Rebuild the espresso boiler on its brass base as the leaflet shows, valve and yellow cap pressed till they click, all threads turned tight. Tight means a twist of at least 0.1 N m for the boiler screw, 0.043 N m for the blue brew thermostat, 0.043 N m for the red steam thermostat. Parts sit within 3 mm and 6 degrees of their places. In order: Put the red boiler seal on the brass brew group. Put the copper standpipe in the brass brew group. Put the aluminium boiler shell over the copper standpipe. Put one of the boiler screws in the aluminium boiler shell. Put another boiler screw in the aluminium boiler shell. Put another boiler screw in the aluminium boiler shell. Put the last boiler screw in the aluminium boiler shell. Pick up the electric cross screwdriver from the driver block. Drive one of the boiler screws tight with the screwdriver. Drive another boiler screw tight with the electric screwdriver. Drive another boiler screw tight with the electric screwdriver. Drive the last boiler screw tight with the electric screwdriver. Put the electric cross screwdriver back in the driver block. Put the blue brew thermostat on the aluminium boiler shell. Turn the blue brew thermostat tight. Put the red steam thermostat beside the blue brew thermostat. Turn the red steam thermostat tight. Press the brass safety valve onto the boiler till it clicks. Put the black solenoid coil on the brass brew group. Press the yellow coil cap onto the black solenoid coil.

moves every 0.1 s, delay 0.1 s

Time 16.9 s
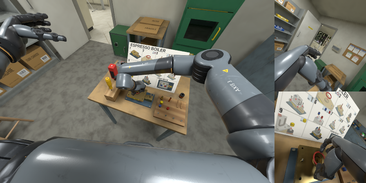C557 R500638340501600499579500561021t517520608i526572609m506544567r487541560e558553307 L426536338563527573570521432096t517513622i529394623m506393625r482393621e386595231 E505556

R500500500
R500500500500500501500
R499501499499500504500
R498503497499500507500
R499503496499500507500
R499503497499500505500
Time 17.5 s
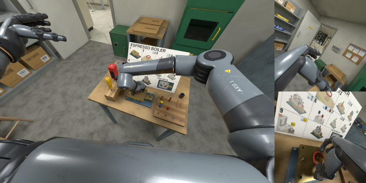C557 R500638339495600499579505561021t517520608i526572609m506544567r487541560e561554307 L426536338563527573570521432096t517513622i529394623m506393625r482393621e386595231 E505556

R500503499
R500502500
hold
R500500500m500500501
hold
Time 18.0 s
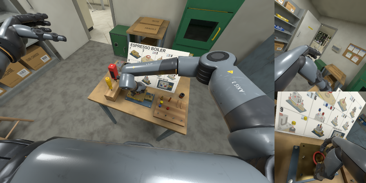C557 R499639339491600498579509561021t517520608i526572609m506544567r487541560e563555307 L426536338563527573570521432096t517513622i529394623m506393625r482393621e386595231 E505556

hold
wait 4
Rt501502499i500498499
Rt500499500i500501500
hold
Rt500498500i500502500
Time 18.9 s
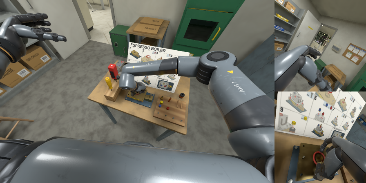C557 R499639339491600498579509561022t517520608i526573609m506544568r487541560e563555307 L426536338563527573570521432096t517513622i529394623m506393625r482393621e386595231 E505556

Rt500498500i500502500
Rt500498500
R500501500
R500502500
R500503500
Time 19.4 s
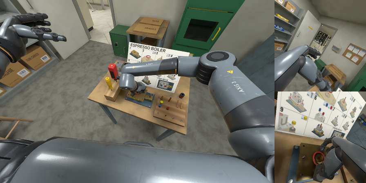C557 R499640339491600498579509561026t517517608i527575609m506544568r487541560e563555307 L426536338563527573570521432096t517513622i529394623m506393625r482393621e386595231 E505556

R500503500
R500503500
R501503500
hold
Ri500500501
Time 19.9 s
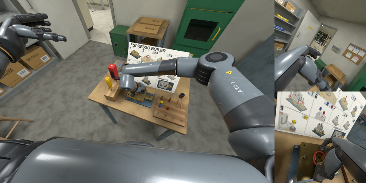C557 R499641339491600498579509561026t517517608i527575608m506544568r487541560e563555307 L426536338563527573570521432096t517513622i529394623m506393625r482393621e386595231 E505556

hold
hold
Rt500501500
R500500500
Ri500501501
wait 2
R500500500
hold
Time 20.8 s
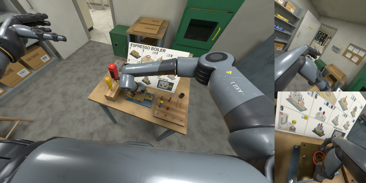C557 R499641339491600498579509561026t517517608i527575609m506544568r487541560e563555307 L426536338563527573570521432096t517513622i529394623m506393625r482393621e386595231 E505556

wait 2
Rt500499500i500502501
Rt500497500i500504501m500500503r500499503
Rt501497500m500499505r500499504
Ri501505500m500500505r500499505
Rm500500504r500500504
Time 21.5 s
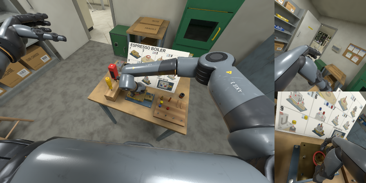C557 R499640339491600498579509561029t517515608i527577609m506544571r487540563e563555307 L426536338563527573570521432096t517513622i529394623m506393625r482393621e386595231 E505556

hold
Rt500501500
Rm500500501
hold
Ri500500501
R500501500
R500503500
R500505500
R500500500i500500501
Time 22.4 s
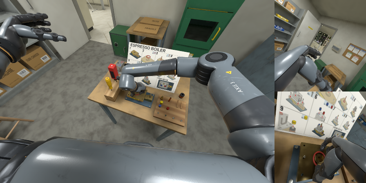C557 R499641339491600498579508561030t518515608i527579609m506544575r487540566e562555307 L426536338563527573570521432096t517513622i529394623m506393625r482393621e386595231 E505556

Ri500500501
hold
hold
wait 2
R499500500i500499500
hold
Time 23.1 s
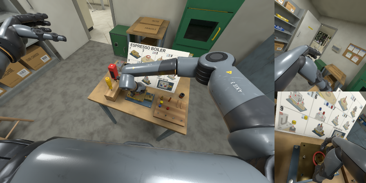C557 R499640339491600498579509561029t518515608i527578609m506544575r487540566e563555307 L426536338563527573570521432096t517513622i529394623m506393625r482393621e386595231 E505556

R501500501
R502500502
R503500502
R503500502
hold
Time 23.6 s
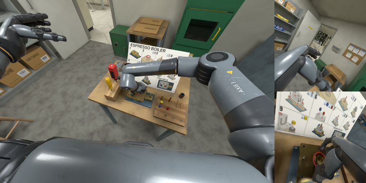C557 R500640340491600498579509561029t518515608i527577609m506544575r487540566e563555307 L426536338563527573570521432096t517513622i529394623m506393625r482393621e386595231 E505556

hold
R499500499
R498500498i500501500
hold
hold
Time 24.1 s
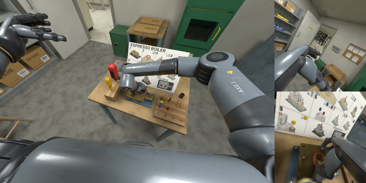C557 R500640339491600498579509561029t518515608i527578609m506544575r487540566e563555307 L426536338563527573570521432096t517513622i529394623m506393625r482393621e386595231 E505556

hold
R500492500
R501484500
R501479500
R501477500
